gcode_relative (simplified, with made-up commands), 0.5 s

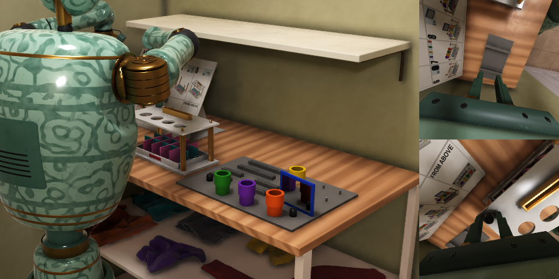R 564 51 156, 0 1 -100, -75 -66 0, 31. L 589 288 227, -1 0 -100, -95 32 1, 27. Base. Camera -1055 -1008 685, 83 45 -33, 47 -88 -1

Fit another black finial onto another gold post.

T1 G91 G1 X-3.6 Y-9.0 Z26.2 A0.1 B0.0 C1.0 S30.8
